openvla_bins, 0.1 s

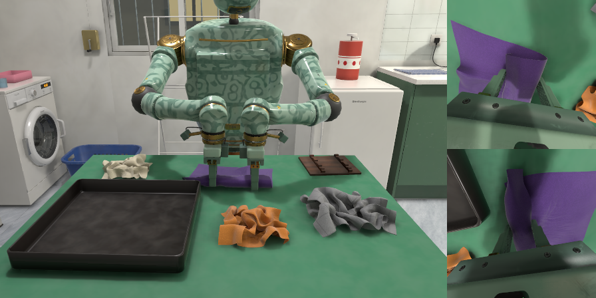R -31 90 1043, -1 93 36, 4 -36 93, 39. L 93 96 1048, 1 94 35, -4 35 -93, 64. Base. Camera 479, -1 -93 -36

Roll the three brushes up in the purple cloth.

128 128 128 128 128 128 70 128 128 127 128 128 128 132 128 128 128
